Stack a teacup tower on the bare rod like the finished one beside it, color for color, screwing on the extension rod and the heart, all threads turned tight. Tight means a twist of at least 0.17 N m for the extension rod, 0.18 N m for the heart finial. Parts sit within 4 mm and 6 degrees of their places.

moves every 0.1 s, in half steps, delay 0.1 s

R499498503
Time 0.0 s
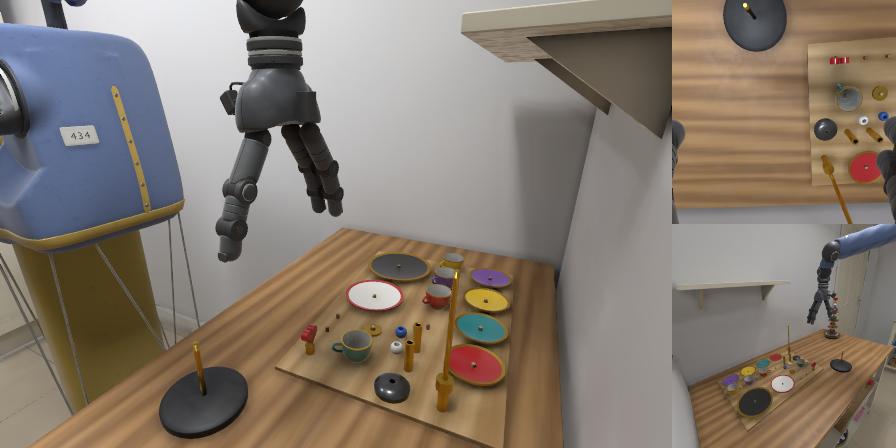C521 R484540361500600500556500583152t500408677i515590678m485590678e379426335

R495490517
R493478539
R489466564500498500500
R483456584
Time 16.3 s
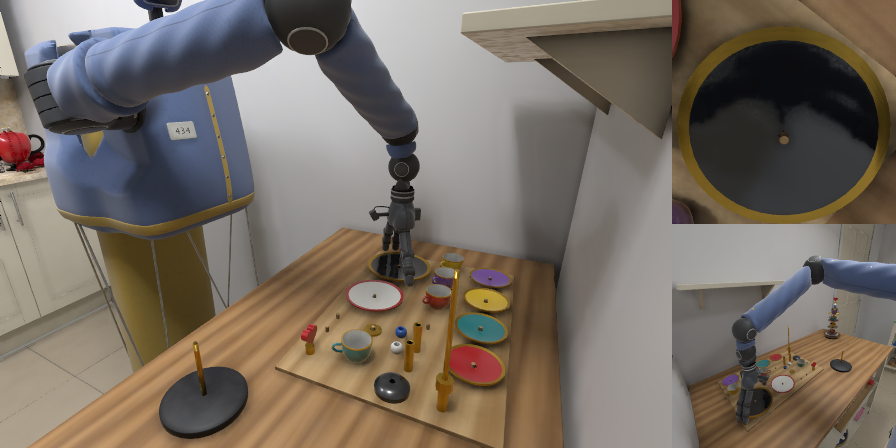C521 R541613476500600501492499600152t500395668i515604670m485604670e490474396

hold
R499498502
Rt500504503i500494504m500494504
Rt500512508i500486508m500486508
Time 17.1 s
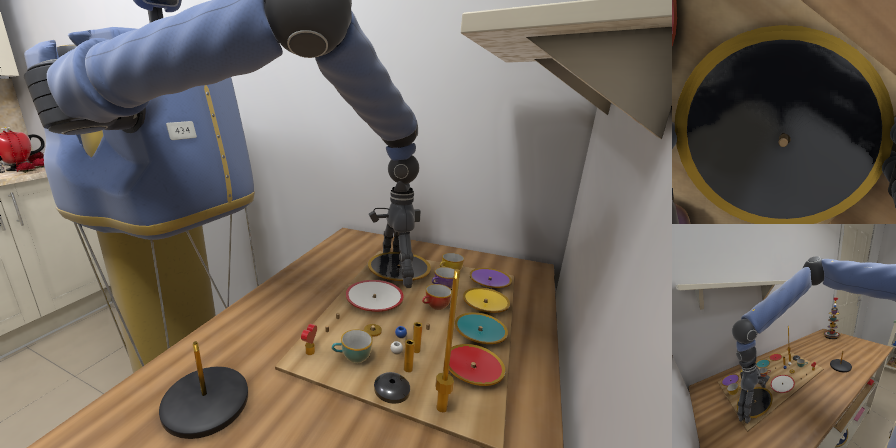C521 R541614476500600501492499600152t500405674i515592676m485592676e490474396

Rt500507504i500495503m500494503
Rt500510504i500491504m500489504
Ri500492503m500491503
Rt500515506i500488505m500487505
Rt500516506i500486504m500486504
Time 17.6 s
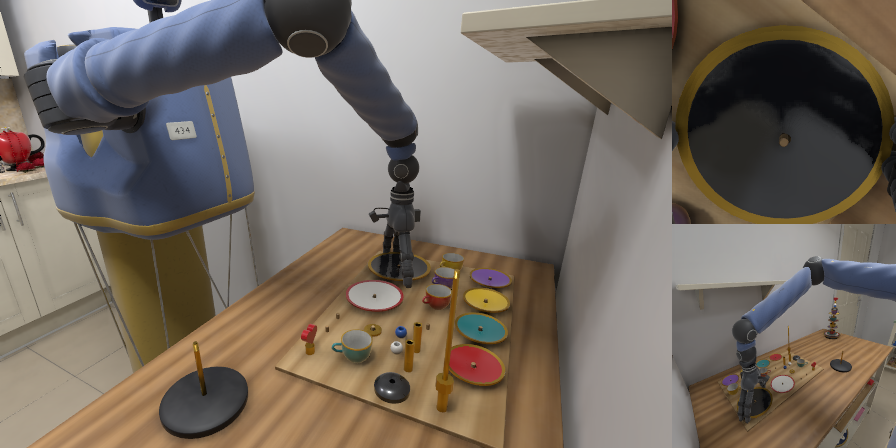C521 R541614476500600501492499600152t500406675i515591677m485591677e490474396

hold
Ri500487504m500486504
R499500502
R499490502
R499480502e498484503
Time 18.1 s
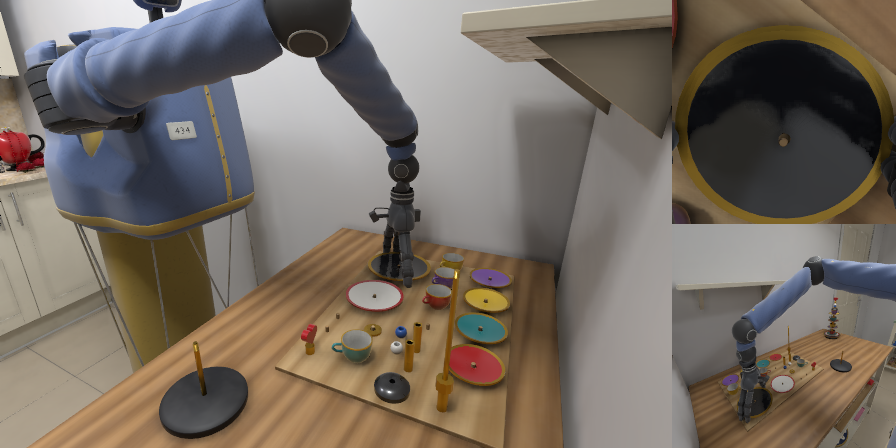C521 R541613476500600501492499600152t500406675i515590677m485591677e490474396

R500472503
R498468503
R490458497
R481446488
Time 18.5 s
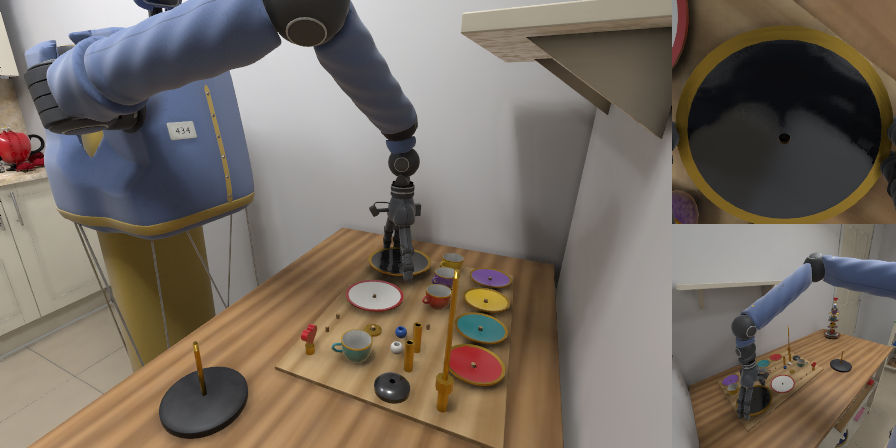C521 R541608476500600501492499600152t500406675i515590677m485590677e488468395

R459442468
R436446452e456458440
R425452437e445460427
R422462431e440468420
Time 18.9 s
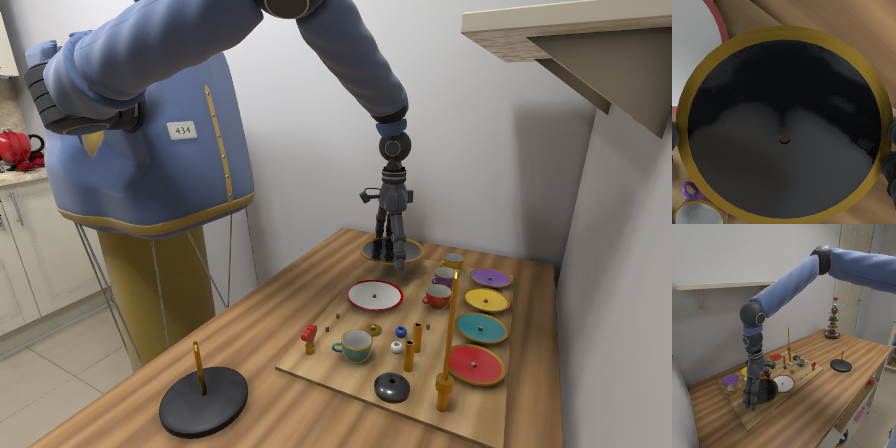C521 R531596468501600501492500600152t500406675i515590677m485590677e479459383

R423468427e438474421
R424472425e435478424
R426474422e429478425
R428478421e425482424
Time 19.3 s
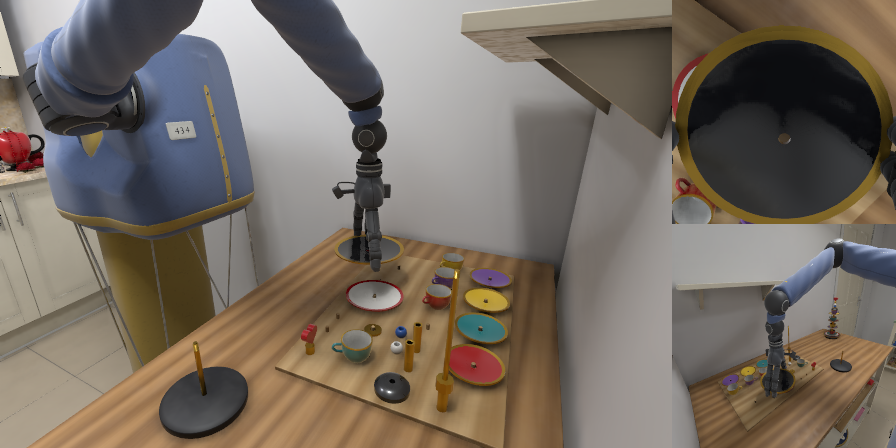C521 R514590452501600501492499600152t500406675i515590677m485590677e464453365

R430478420e421486426
R432478419e417486428
R434480415e411488428
R435480414e406492429
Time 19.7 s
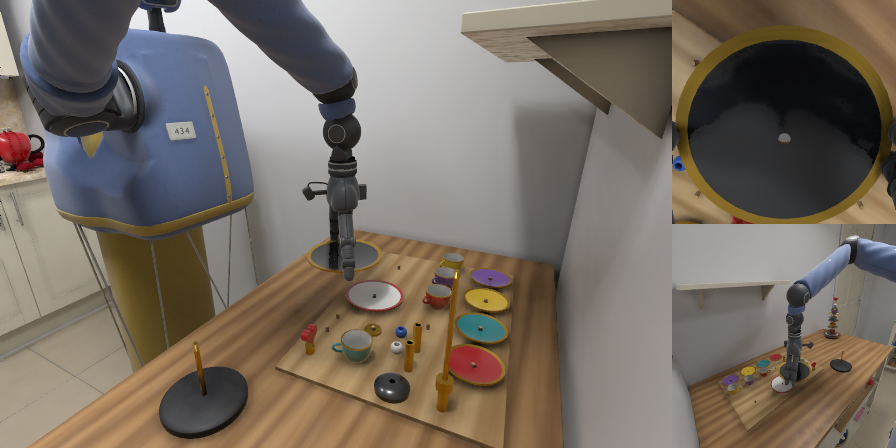C521 R499586433501600501492499600152t500406675i515590677m485590677e445449349

R434482415e402494434
R434482415e398494438
R434482415e394498440
R433484417e392502446
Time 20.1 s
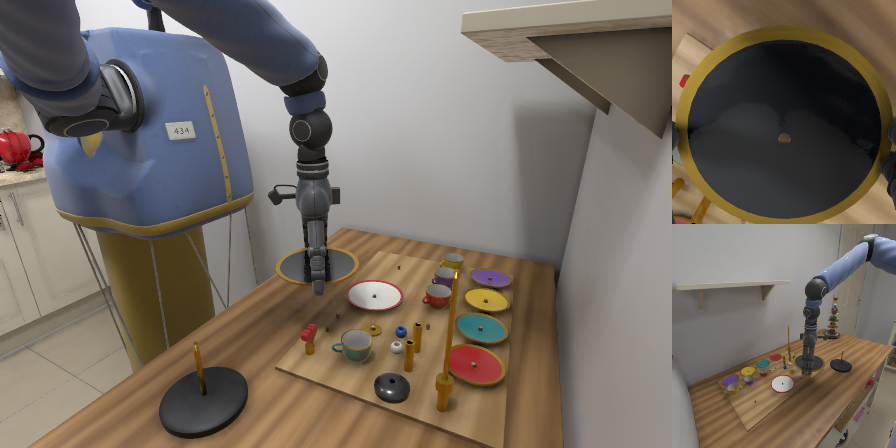C521 R485582414501600501492499600152t500406675i515590677m485590677e423448335

R430486420e388506448
R429490422e384514450
R426492422e380518455
R425496421e378522461
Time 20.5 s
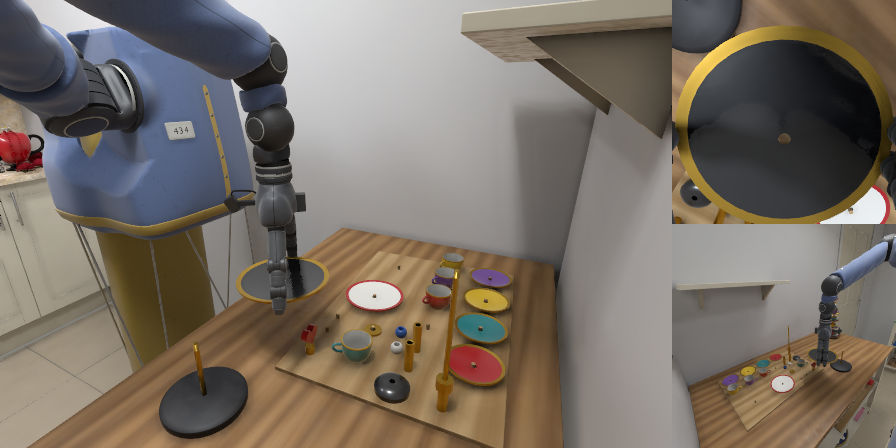C521 R470580396501600501492499600152t500406675i515590677m485590677e397450324

R428498421e377528465
R430500420i500489504e375530471
R433502420
R438504426
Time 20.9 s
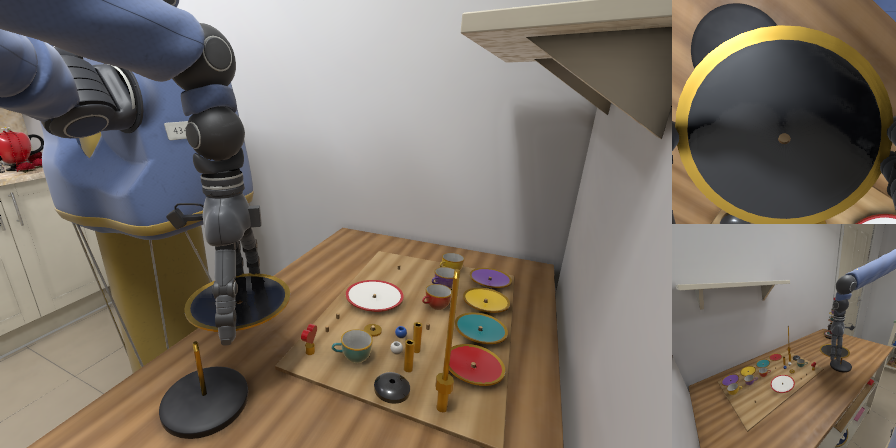C521 R454581378500600501492499600152t500406675i515590677m485590677e370457318

R451502439
R468502457e441522494
R486500479
hold
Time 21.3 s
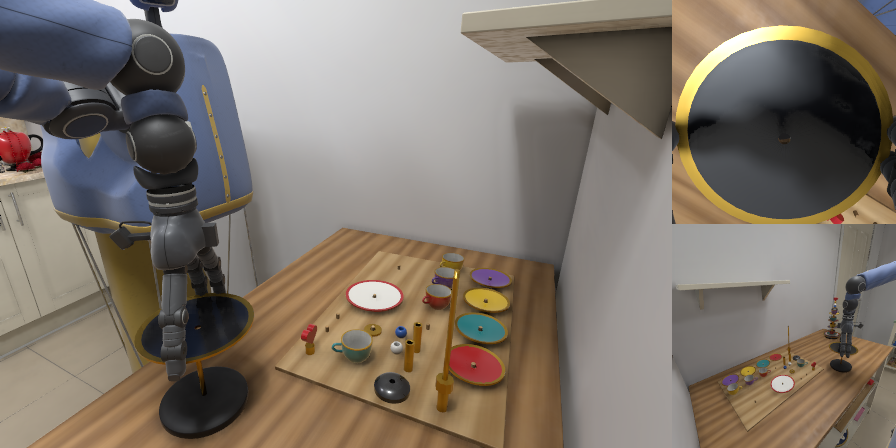C521 R445582366500600501492499600152t500406675i515590678m485590677e356462316

hold
hold
R497502500
R498510499499500502500
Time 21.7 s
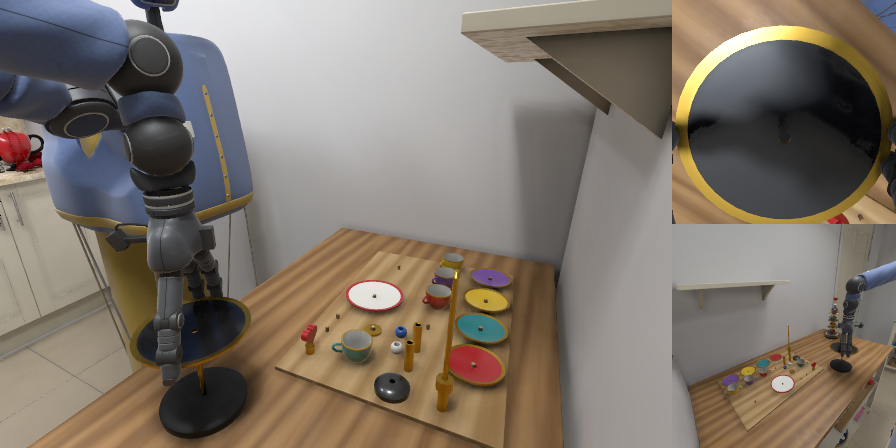C521 R445582366500600500492500600152t500406675i515590678m485590677e356462316

R500512500
R502510501
R500510503
R499514504
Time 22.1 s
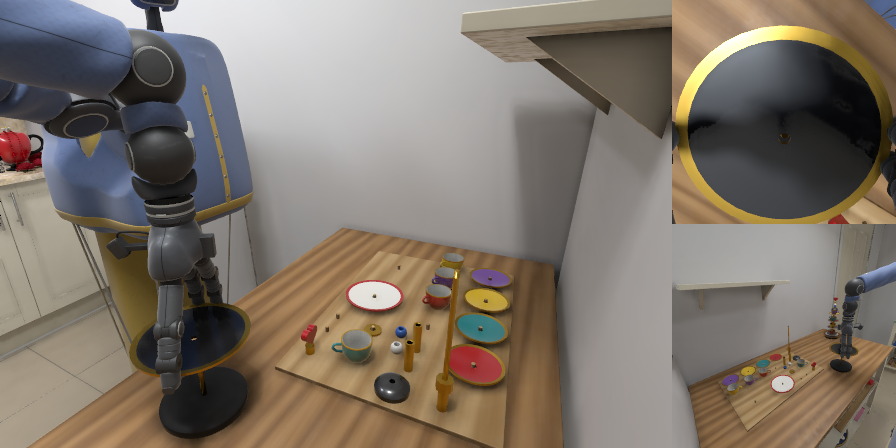C521 R445586365499600500492500600152t500406675i515590678m485590677e358463316

R499530504
R500546503e511526493
R500566503e513530490
R500576503
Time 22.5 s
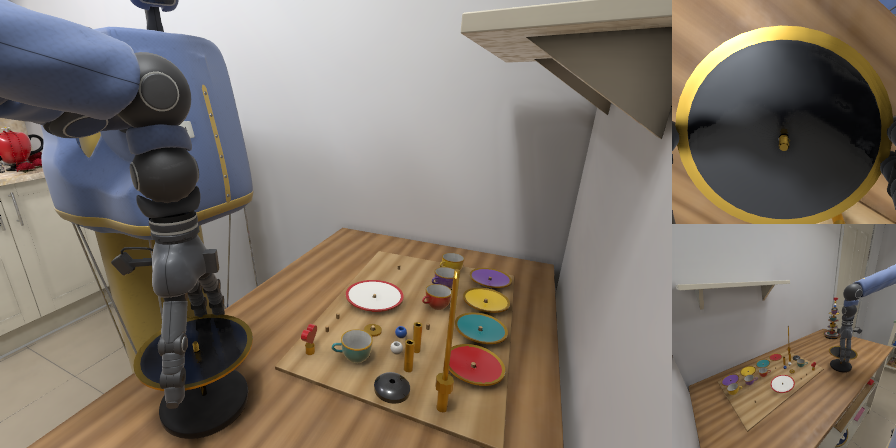C521 R445594365499600500492500600152t500406675i515590678m485590677e362467314

R498568503e510556487
R498552503e495564486
R498534503e490554490
R499520502e488538493
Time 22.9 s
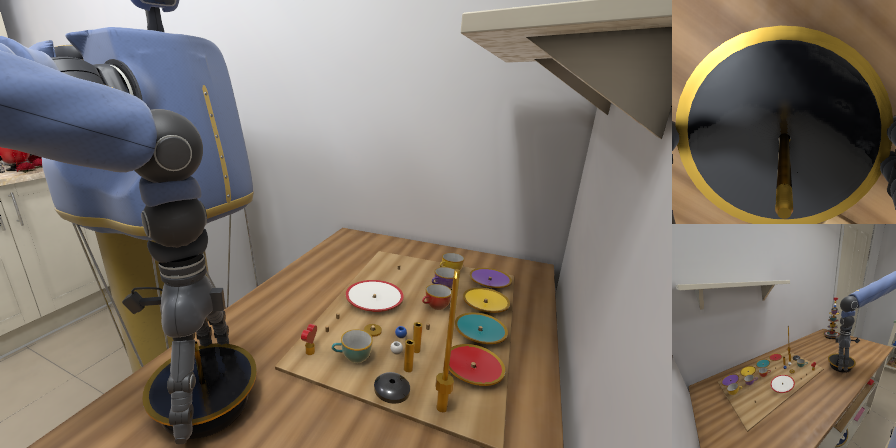C521 R445609365499600500492500600152t500406675i515590678m485590677e364478312

R500506503
Rt500512505i500492503m500489504
Rt500504502i500497501m500496502
Rt500499500i500501500m500501500
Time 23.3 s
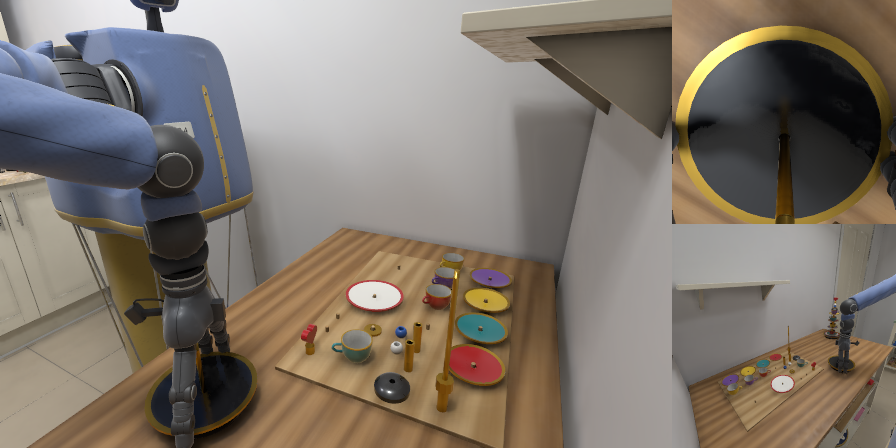C521 R445611365499600500492500600152t500406675i515590677m485591677e364480312

Rt500498499i500502500m500502500
Rt500497498i500503499m500503499
Rt500496497i500504498m500504498
Rt500495497i500507496m500507496
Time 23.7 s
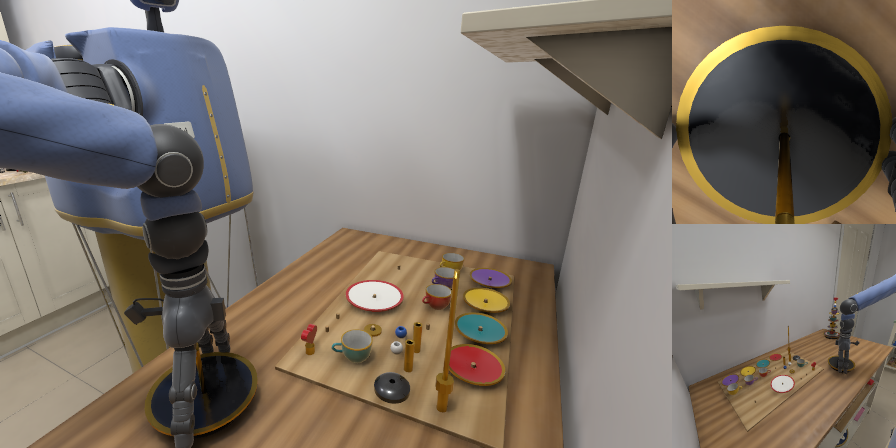C521 R445611365499600500492500600152t500403674i515593677m485593676e364480312

Rt500497498i500505497m500505497
Rt500499499
Rt500501500
hold
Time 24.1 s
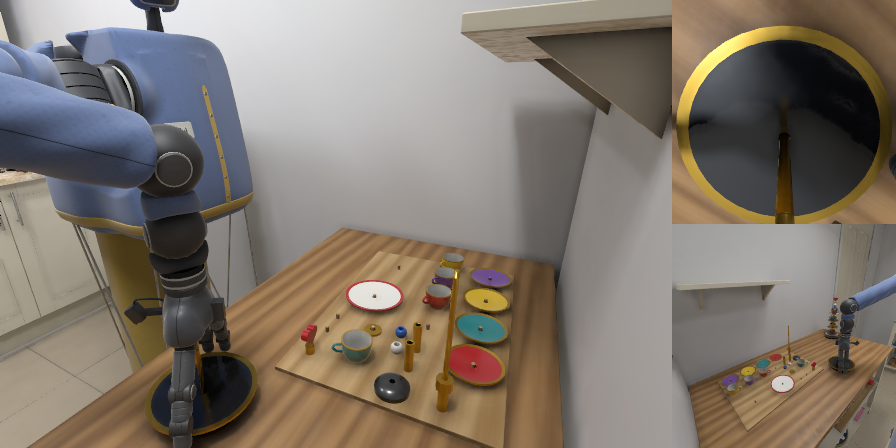C521 R445611365499600500492500600152t500400671i515598674m485599673e364480312

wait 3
R499476502
R501450506
R514430518
R530424533500498500500t500502502i500495503m500496503e528458509
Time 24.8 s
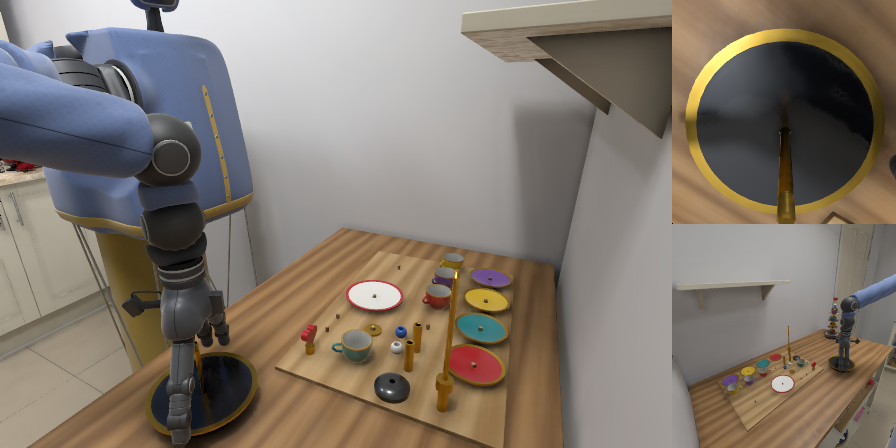C521 R445604366500600500492500600152t500400671i515598674m485599673e363477312

R550434549t500510505i500487504m500488505e560448511
R563448562500496500500t500511505i500488504m500487505
R570464570t500506502i500501500m500499500
R571474571500496500500t500502502i500500502m500498502e604470523
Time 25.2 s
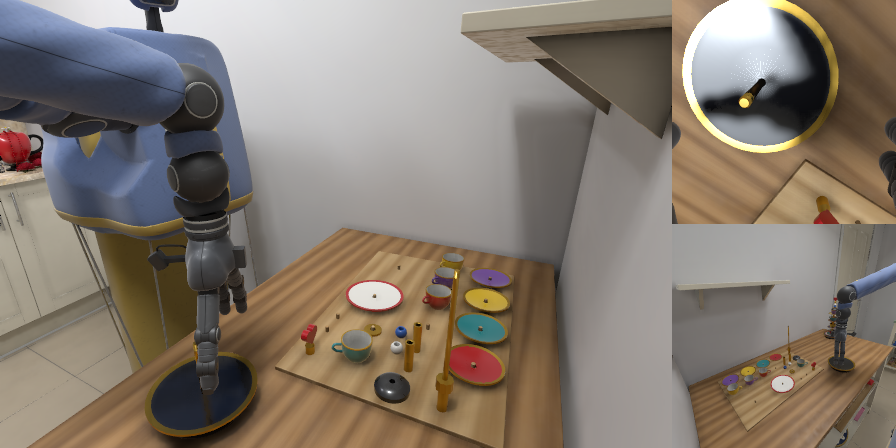C521 R457591377500600500490500599152t500409676i515587677m485588678e381466316

R573482572500496500500t500495499i500497501m500497501e607476525
R573486572500496500500t500501500m500495501e603484527
R572492574501496498500t500505500e599488532
R573496575501494498500t500506502i500499501m500499501e597492535
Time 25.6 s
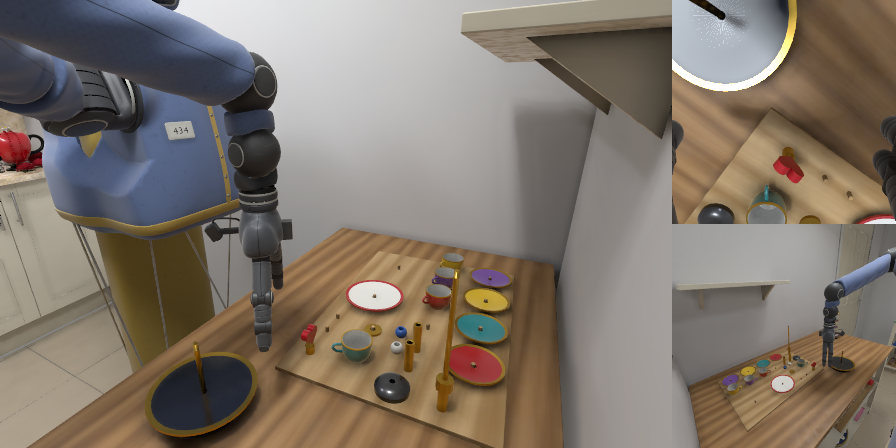C521 R473588392499600499487501599152t500409676i515586679m485586679e406461323

R572500574t500503500i500500499m500500499e598494541
R573504572501496498500t500503501i500497500m500497500
R573508572501496498500t500507502i500494501m500494501
R573512572501494498500t500499500i500501500m500501500
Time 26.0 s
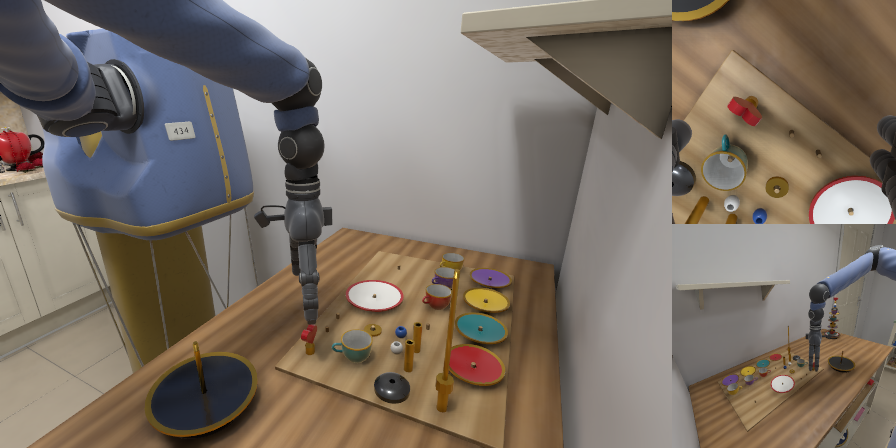C521 R489589407499600500484500599147t500414677i515584679m485584678e429460333

R573516572t500498499e589514549
R569522571501496498500t500496498e587516555
R569528571e582522554
R568532569501496498500
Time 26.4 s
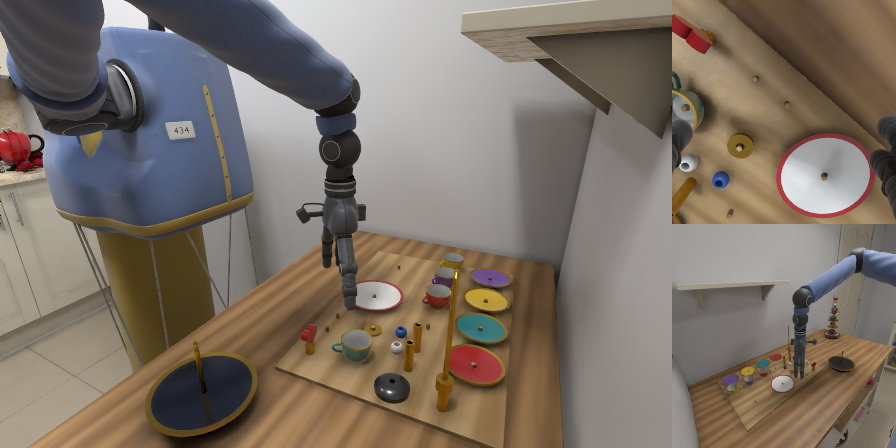C521 R505594423499600500480500598149t500413677i515585679m485585679e449463346

R565536563500496497500
R557540557500496497500
R544534544
R529524531
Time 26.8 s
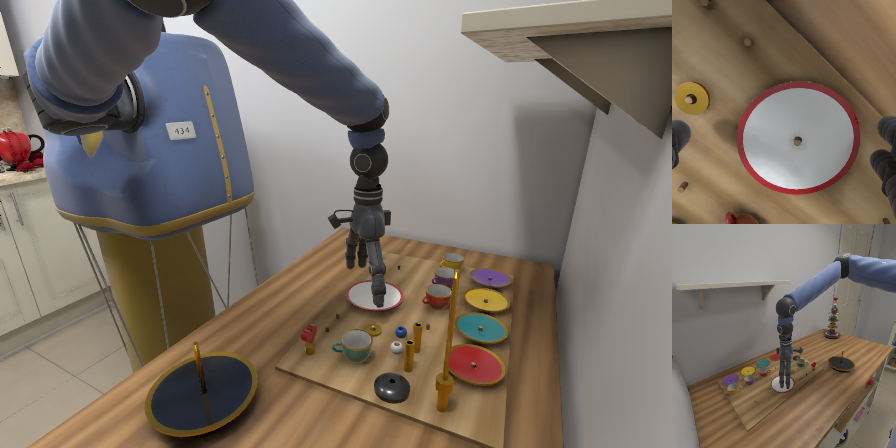C521 R518602436499600500478500598150t500413677i515585679m485585679e463470357

R513512515
hold
hold
hold
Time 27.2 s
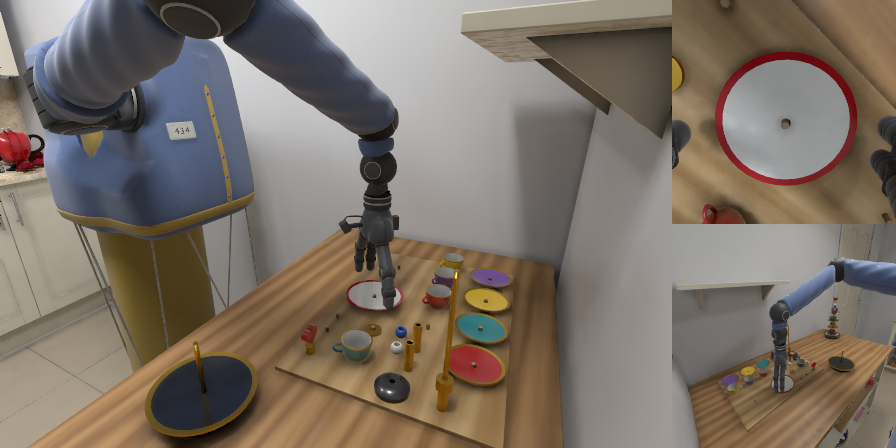C521 R521605438500600500478500598150t500413677i515585679m485585679e465472358

R498516506e504510501
R497532508500498500500e511520506
R498532506
R500524503
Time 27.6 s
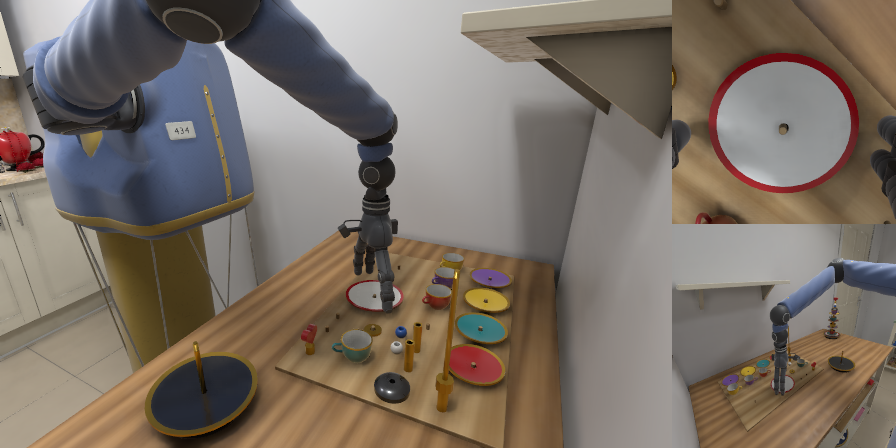C521 R521610439500600500477500597150t500413677i515585679m485585679e467475359

R499518502
R499512502
hold
R500502503
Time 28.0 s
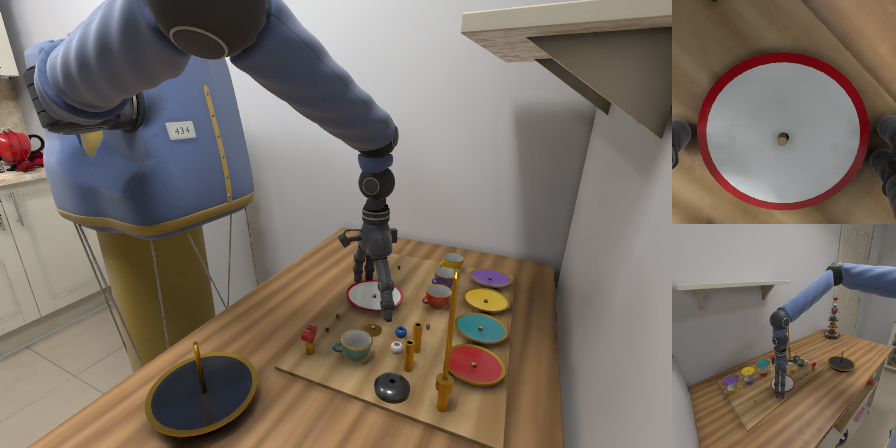C521 R521613439500600501477499597150t500413676i515585678m485585678e467477359

Rt500505500i500497499m500497499
Rt500513500i500489500m500489500
Ri500488500m500488500
Rt500512501i500487501m500487501
Rt500509500i500488500m500489500
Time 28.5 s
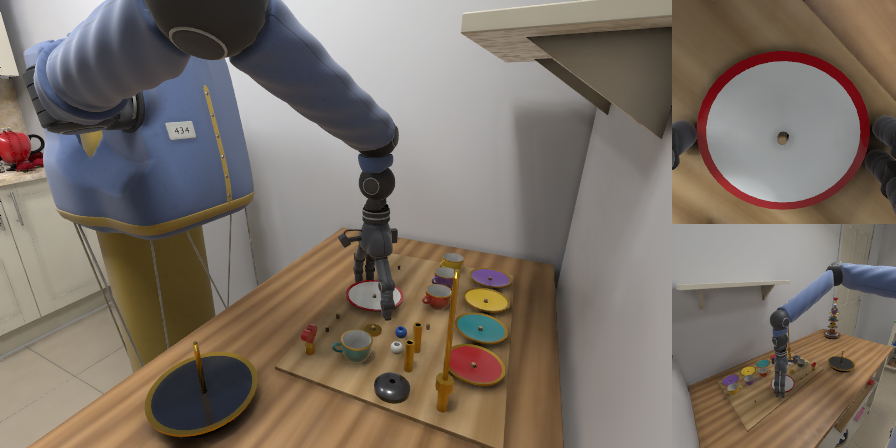C521 R521613439500600501477499597133t500421676i515577678m485577678e467477359

Rt500496501i500494501m500494501
Ri500493501m500499501
Rt500502502i500496501m500496501
Rt500510502i500493501m500493501
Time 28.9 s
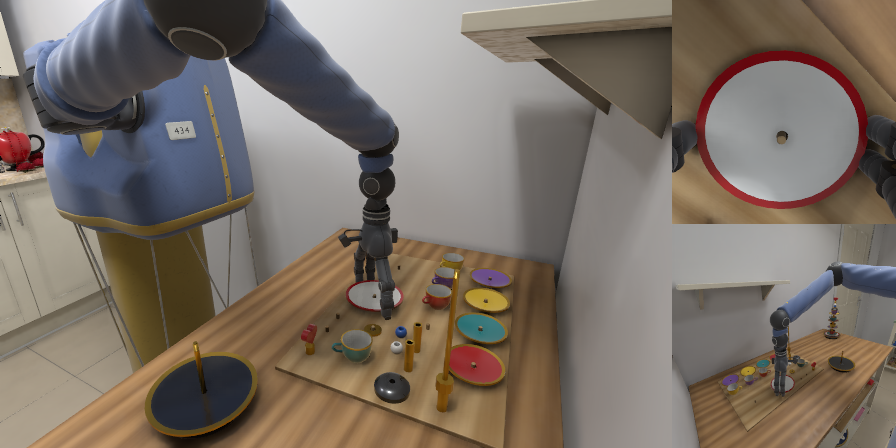C521 R521613439500600501477499597132t500419677i515572678m485573678e467477358

R497502500497500500500t500515502i500489501m500488501
hold
R499504502t500513501i500488501m500488501
Rm500488501
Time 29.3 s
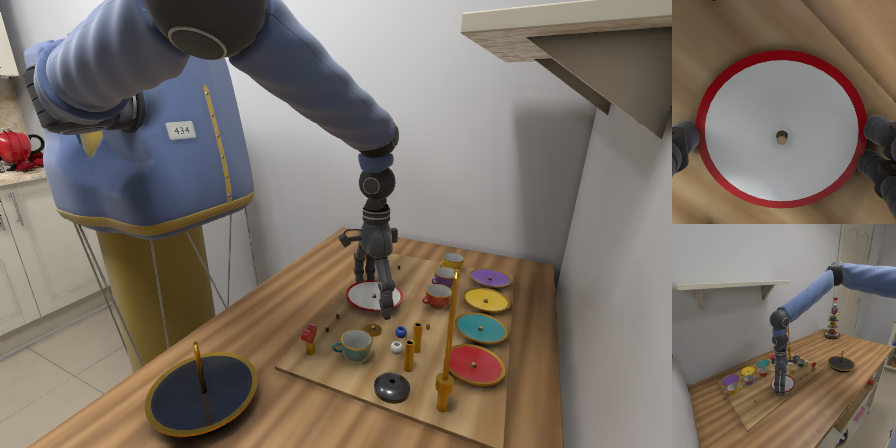C521 R521613439500600501477499597127t500422677i515571678m485571678e467477359

Rt500513502
hold
R499502502
R499492502
R499482502
R498474503
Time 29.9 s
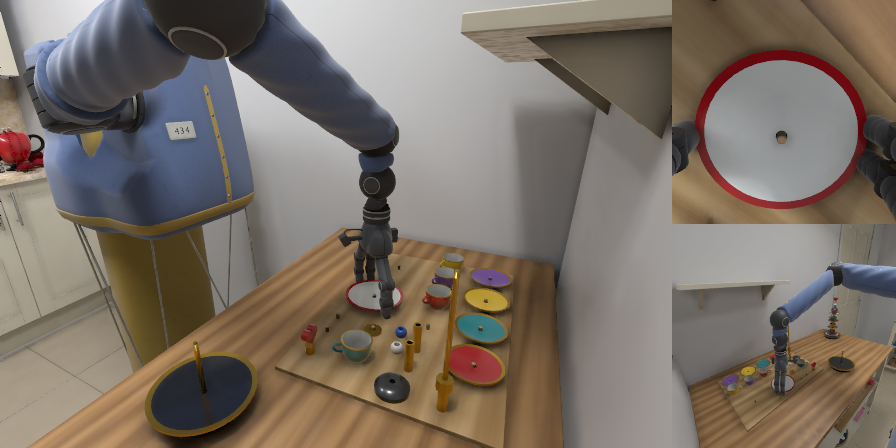C521 R521612439500600501477499597126t500422676i515570678m485571678e467476359

R498468503
R493458499
R485446493e477464487
R464440474e458456472
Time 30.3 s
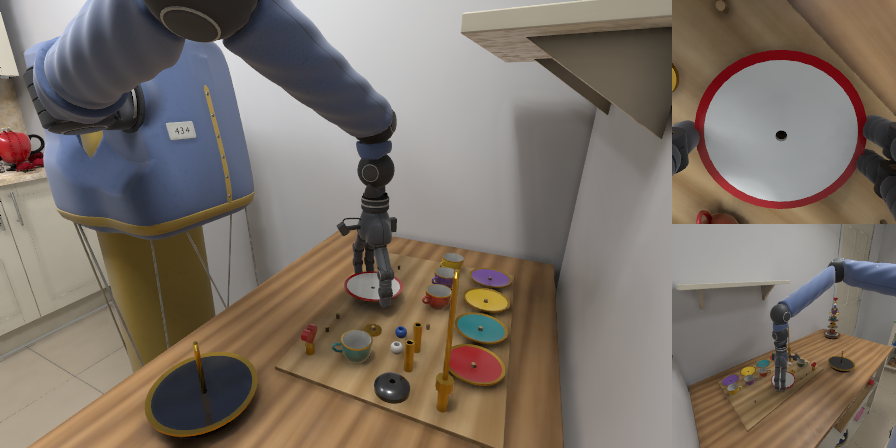C521 R519603438500600500477500597126t500422676i515570678m485571678e464470357

R444438458e437458454
R432444444e423462443
R428452439
R429458435
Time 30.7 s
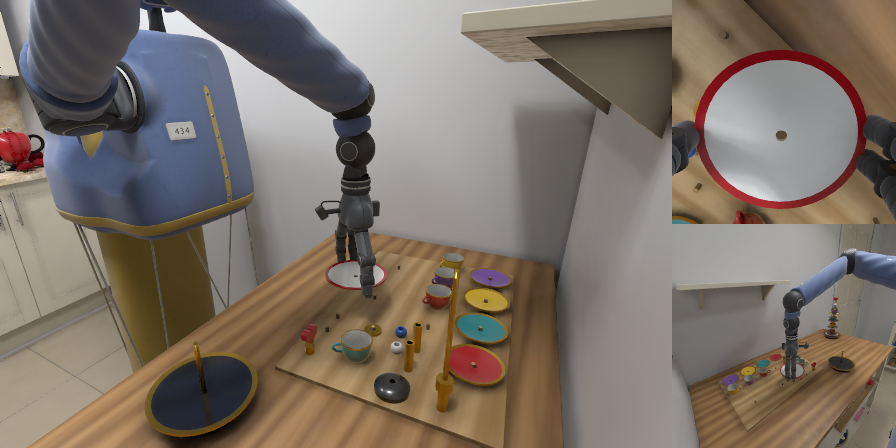C521 R506592426501600500477500597126t500422676i515570678m485571678e448461346

R429462432
R429464429e402482444
R429466429e398484446
R427470431e395488449
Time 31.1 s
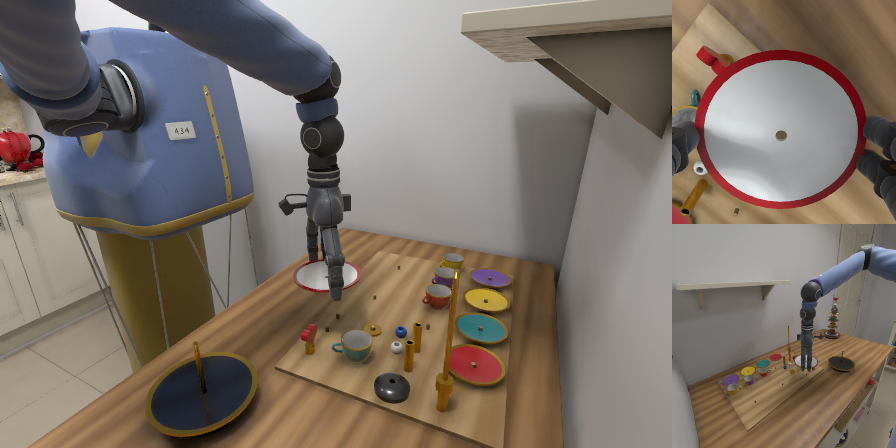C521 R490584411501600501477500597126t500422676i515570678m485571678e427457333

R426474432e393494452
R423480432e389502454
R419484434e385506459
R418488433e381512460
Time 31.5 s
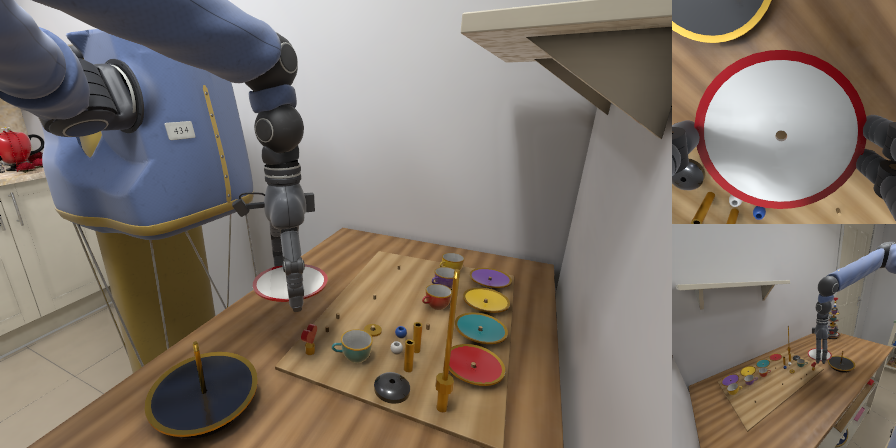C521 R474580395501600501477500597126t500422676i515570678m485571678e402456323

R419494434e380520465
R423498432e379526469
R426502429e378532474
R431504426e378534478
